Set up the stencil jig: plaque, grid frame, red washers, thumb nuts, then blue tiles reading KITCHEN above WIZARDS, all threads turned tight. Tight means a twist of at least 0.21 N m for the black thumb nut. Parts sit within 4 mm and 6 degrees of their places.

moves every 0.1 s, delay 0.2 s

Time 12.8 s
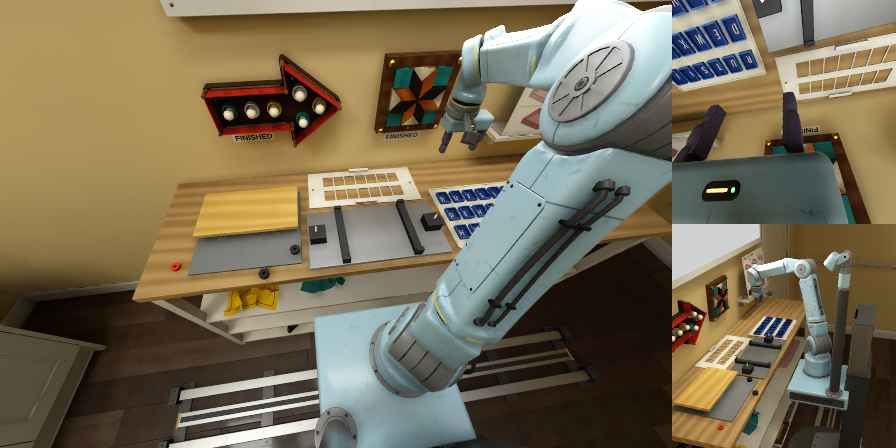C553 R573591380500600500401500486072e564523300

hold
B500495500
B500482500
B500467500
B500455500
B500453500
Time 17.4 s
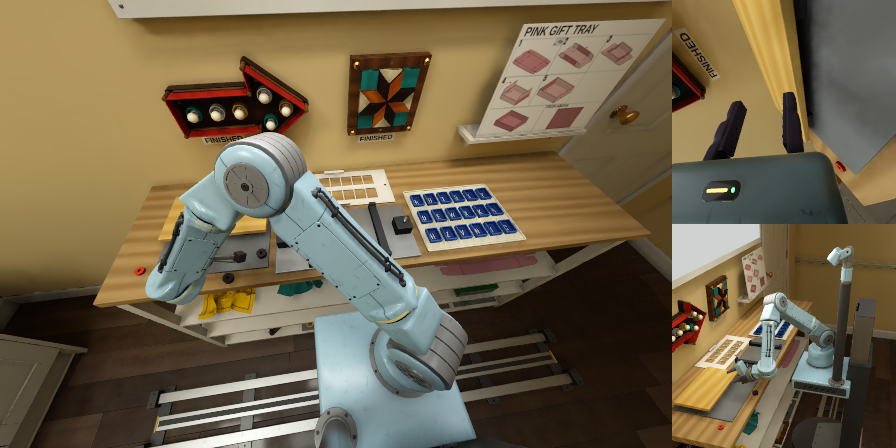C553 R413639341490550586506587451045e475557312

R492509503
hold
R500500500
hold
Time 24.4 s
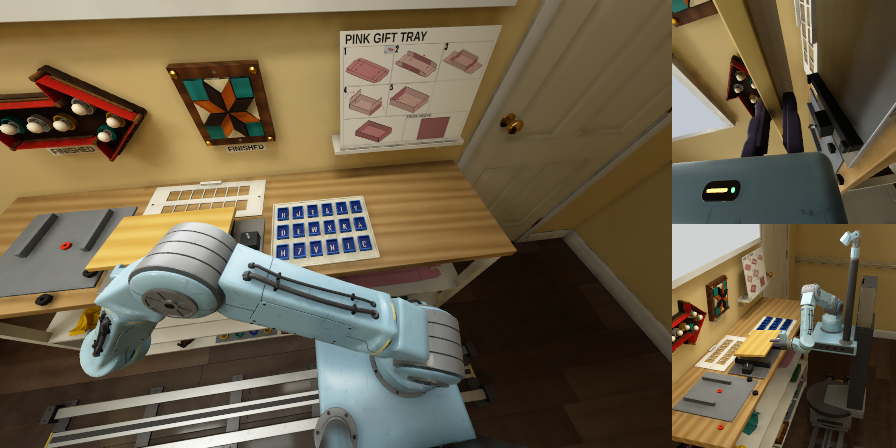C553 R390629319486513598501599487015e456568283

hold
hold
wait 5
R504506501
R507513502503500500500
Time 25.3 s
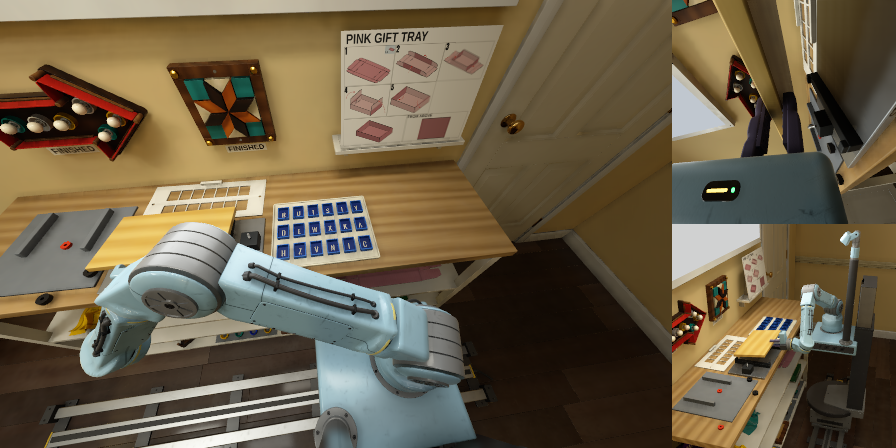C553 R390629319486513598501599487015e456568283

R506518502
R502518500
R500518499
R500514499
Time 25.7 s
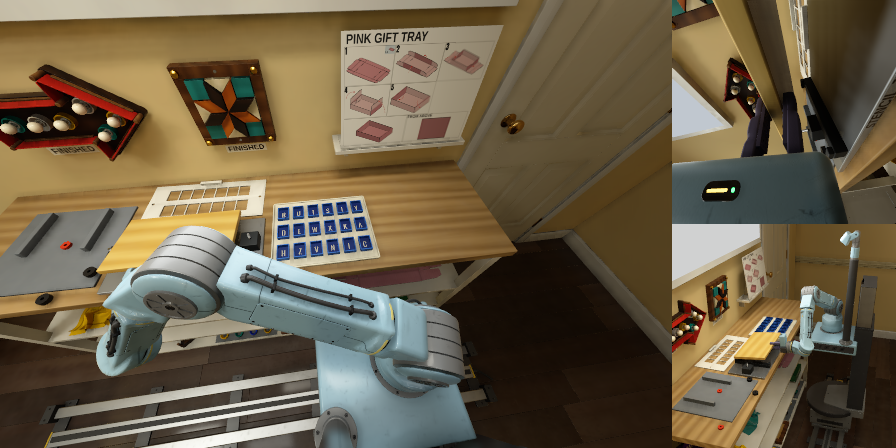C553 R392635320486512598501599489015e455570283

R500510500
R500507500
R500504500
hold
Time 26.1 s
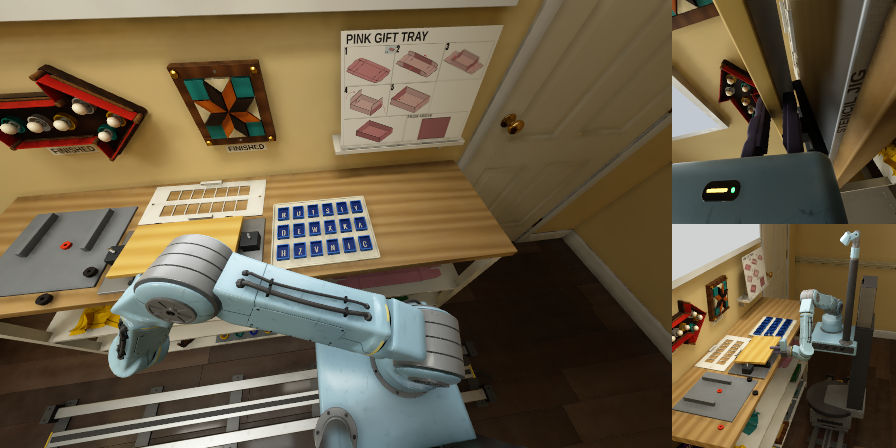C553 R392642319486512598501599488015e453575283

R501499500501500500500
hold
hold
R500499501
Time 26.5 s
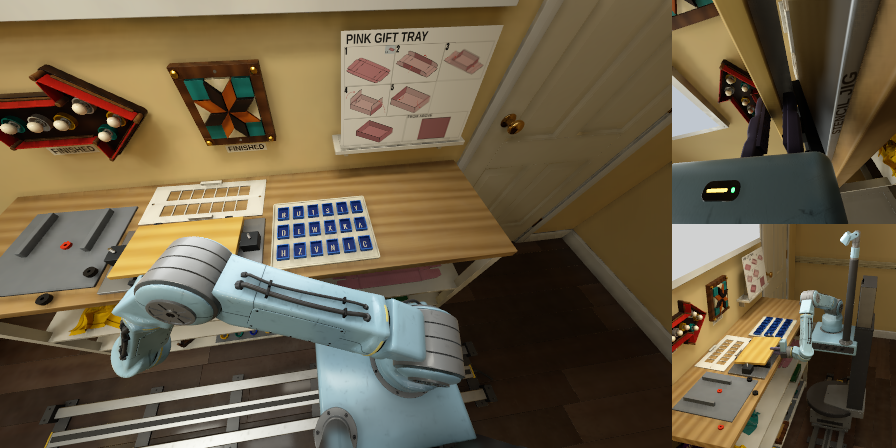C553 R392642319486511598501599489015e452576283

R500499502
hold
R500500501499500500513
hold
hold
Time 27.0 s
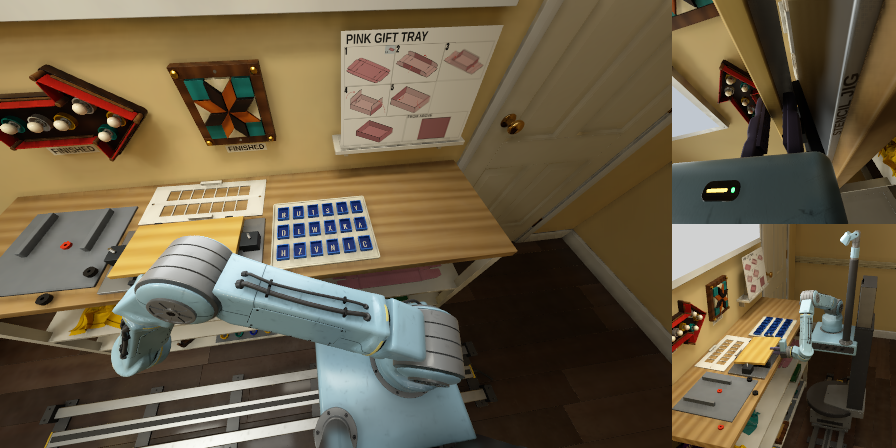C553 R392642320486511598501599489015e453576284

hold
R500500500
R500505499
R500511499498500500500
